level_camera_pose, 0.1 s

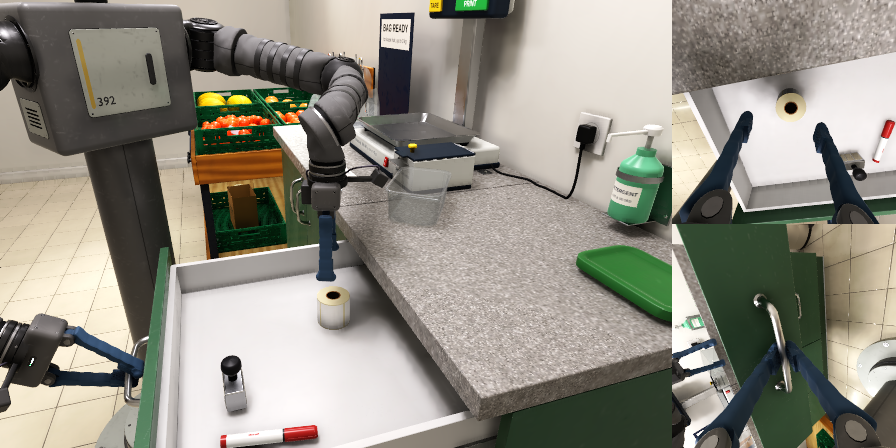R -330 514 536, 81 54 23, -52 84 -15, 3. L -18 409 722, -1 100 1, -5 1 -100, 96. Camera 544, 0 42 91, 100 1 0
R417629384581554523448584485003 L496602430499600501495501400096

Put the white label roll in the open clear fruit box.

R417629384581554523448584485000 L497610428500600500498500400096
